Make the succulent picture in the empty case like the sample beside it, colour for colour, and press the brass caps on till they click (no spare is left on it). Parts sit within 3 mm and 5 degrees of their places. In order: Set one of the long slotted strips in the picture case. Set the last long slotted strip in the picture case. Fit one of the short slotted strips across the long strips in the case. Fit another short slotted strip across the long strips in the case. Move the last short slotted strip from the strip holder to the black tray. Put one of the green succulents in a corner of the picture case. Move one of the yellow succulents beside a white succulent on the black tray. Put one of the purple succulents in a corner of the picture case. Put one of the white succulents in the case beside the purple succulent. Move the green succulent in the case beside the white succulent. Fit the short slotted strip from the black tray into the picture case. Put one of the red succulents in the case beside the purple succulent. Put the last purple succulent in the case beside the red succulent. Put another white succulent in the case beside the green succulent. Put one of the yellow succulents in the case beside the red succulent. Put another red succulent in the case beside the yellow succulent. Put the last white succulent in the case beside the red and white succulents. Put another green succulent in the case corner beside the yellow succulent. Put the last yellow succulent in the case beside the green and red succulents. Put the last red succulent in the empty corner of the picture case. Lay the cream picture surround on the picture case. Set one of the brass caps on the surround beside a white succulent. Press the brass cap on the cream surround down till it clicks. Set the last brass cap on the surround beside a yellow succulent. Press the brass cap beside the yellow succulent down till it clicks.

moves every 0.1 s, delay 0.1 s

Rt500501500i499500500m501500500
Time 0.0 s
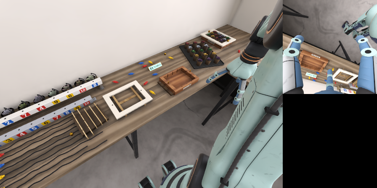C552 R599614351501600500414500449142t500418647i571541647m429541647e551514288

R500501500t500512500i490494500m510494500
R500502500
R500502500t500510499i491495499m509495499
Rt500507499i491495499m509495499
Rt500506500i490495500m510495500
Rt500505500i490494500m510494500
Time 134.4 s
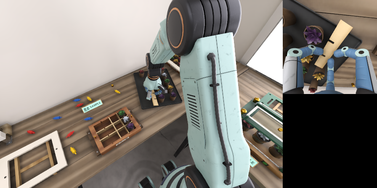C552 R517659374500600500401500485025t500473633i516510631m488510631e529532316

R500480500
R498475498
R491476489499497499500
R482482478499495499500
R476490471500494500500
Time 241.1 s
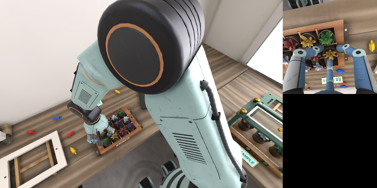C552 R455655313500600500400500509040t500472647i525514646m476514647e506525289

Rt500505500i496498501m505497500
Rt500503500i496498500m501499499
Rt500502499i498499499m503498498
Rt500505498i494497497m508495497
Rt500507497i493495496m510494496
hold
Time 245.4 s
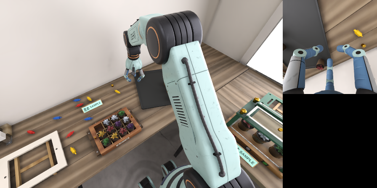C552 R493646399499600499414500551043t500471647i525515646m474515647e520545326

R519501544501507500500
R516501538501506500500
R511503526501504500500
R507504517
R503502508
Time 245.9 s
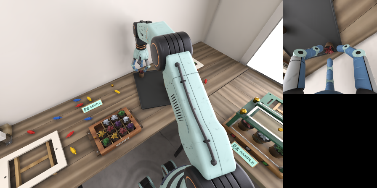C552 R502646420500600500420500561043t500471647i525515646m474515647e524562338

hold
hold
hold
hold
R499505500t500498500i502501500m498501500
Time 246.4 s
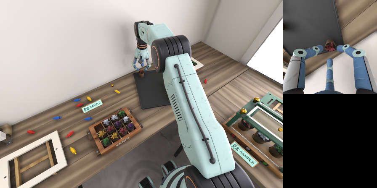C552 R503647422500600500421500561043t500471647i525515646m474515647e524565340

R499510500
R500515500
R500518500
R499516500
R499512500
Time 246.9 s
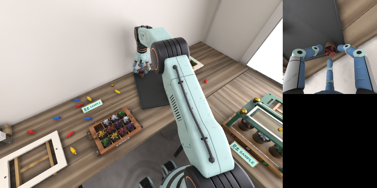C552 R503654422500600500420500561047t500469647i527516646m473516647e524567341

hold
R500502500
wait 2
Rt500506500i496497500m505497500
hold
Rt500506500m505497500
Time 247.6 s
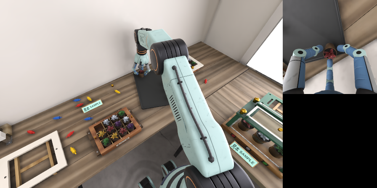C552 R503656422500600500420500561042t500472647i525515646m475515647e523568341

Rt500506500i496498500m505497500
Rt500506500i496498501m505497500
Rt500502499i499499500m502499499
Rt500504498i495497498m506496497
Rt500508496i490494495m511494495
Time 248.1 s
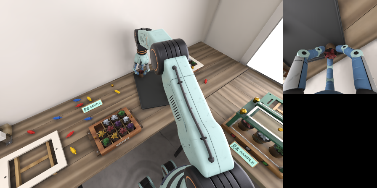C552 R503656422500600500420500561034t500476647i523514647m478513647e524568341

Rt500509496i489493494m512493494
hold
R500496500i490494496
R500489500
R500478500m510494496
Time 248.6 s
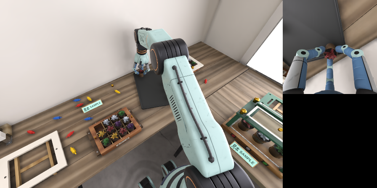C552 R503655422500600500420500561032t500477646i522513646m480512646e524568341

R500467500
R497460494500499500500
R492460483499498500500
R485470470499496500500
R479486460500495500500
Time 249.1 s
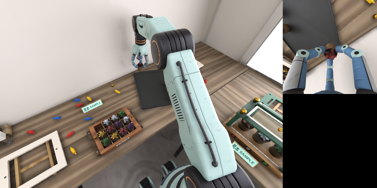C552 R500637418500600500419500559032t500477646i522513646m479512646e523558336

R476497454500494500500
R474500452499494499500
R475500453499494499500
R475500452499494500500
R475500452499494500500
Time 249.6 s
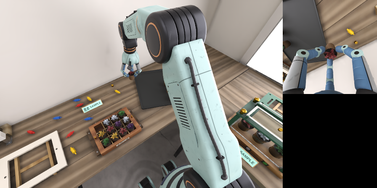C552 R487635393500600500413500550032t500477646i522513646m479512646e519539320

R475500452500494500500
R475499452500494500500
R475499453499494500500
R474500452499494500500
R475500453499494501500
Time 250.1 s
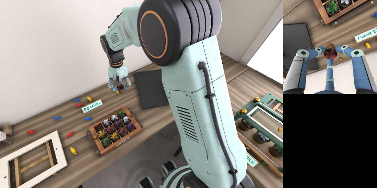C552 R473635367500600501408500539032t500477646i522513646m479512646e516529306

R475500453499494501500
R476500454499494500500
R475500453499493500500
R475500452499494500500
R475500453500494500500
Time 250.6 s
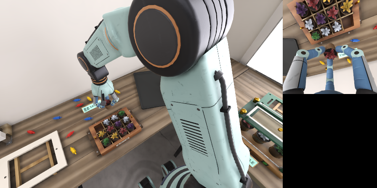C552 R459635342500600500404500528032t500477646i522513646m479512646e514523295

R476502455500493500500
R479509462499494500500
R486521475
R493527488
R498526496
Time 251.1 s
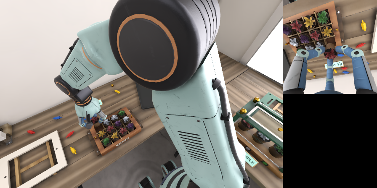C552 R449641323501600500402501520032t500477646i522513646m479512646e509523289

R500522500
R500522500
R500521500i489493495
R500516500
R501510500
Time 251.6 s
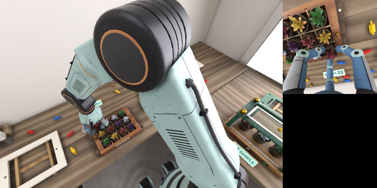C552 R448653322500600500402500520032t500477646i522513646m479512646e503528292

hold
R500501500
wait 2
Rt500504498i495497498m505497498
R500501500t500501500i500500501m501500500
Rt500498500i502501500m498501500
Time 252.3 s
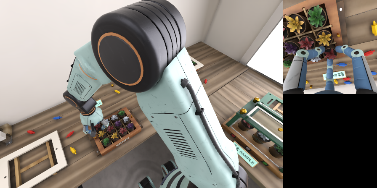C552 R448655322500600500402500520033t500476646i522513646m479512646e502529293

R500500501t500496500i503502500m496502500
R500499501m496502500
R500498500
R500494500t500498500i499500500m498501500
R500490500i499500500m499501500
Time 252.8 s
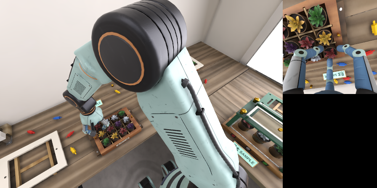C552 R448654322500600500402500520041t500472647i526515646m475514646e502529293

R500485500i499500500
R500481499t500499500i501500500
R500477500i501500500
R500474500
R500478500
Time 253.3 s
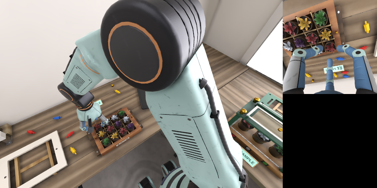C552 R448644322500600500402500520043t500471647i525515646m475515647e506525290

R500486500
R500493500
hold
R500500500
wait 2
B500502500
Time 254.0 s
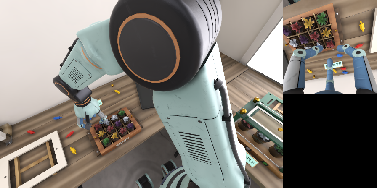C552 R448639322500600500402500520043t500471647i526515646m475515647e509523288

B500506500
B500511500
B499515500
R499500499 B499519500
B499523500
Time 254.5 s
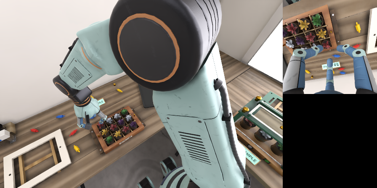C552 R448639322500600500402500520043t500471647i526515646m475515647e510523289

B499526500
B499528500
B499532500
B499534500
B499535500
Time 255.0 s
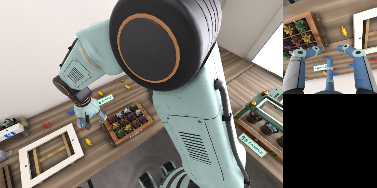C552 R448639322500600500402500520043t500471647i526515646m475515647e510523289

B499537500
B498538500
B498539500
B498539500
B499537500
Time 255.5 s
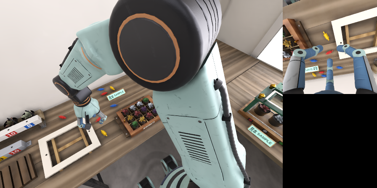C552 R448639322500600500402500520043t500471647i526515646m475515647e511523290

B499537500
B499534500
B499532500
B499530500
B499527500
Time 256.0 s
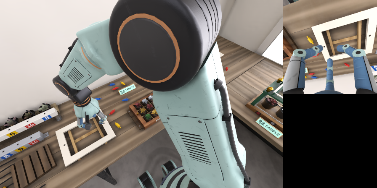C552 R448639322500600500402500520043t500471647i526515646m475515647e511523289

B499524500
B499520500
B499516500
B500513500
B500509500
